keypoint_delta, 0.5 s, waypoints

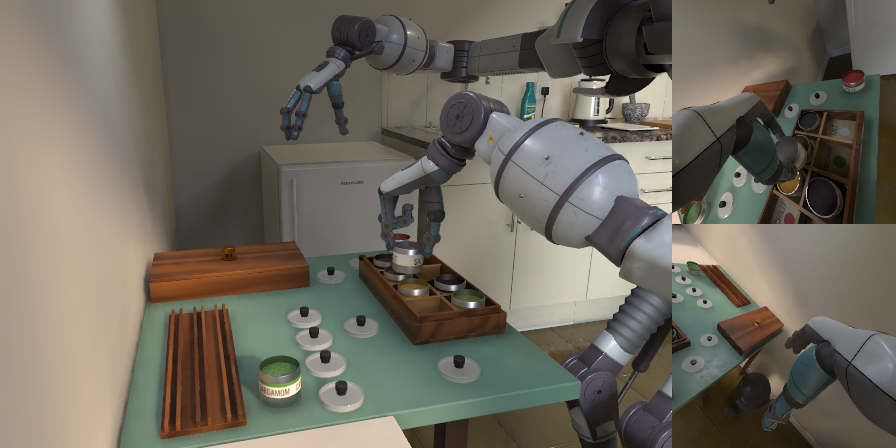R -42 143 1304, 0 100 0, -83 -1 -56, 119, tips 21 -14 152, 30 130 154, 6 130 155. L 124 302 925, -1 100 0, 84 0 -54, 30, tips 21 -22 153, 22 -91 154, 9 -55 79. Base. Camera 1196, 0 28 96, 100 1 0

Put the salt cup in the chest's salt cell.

R500500500500500500500500500t500500500i500500500m500500500 L534503600488499509513499491t501489498i501510499m500500500 B500500500
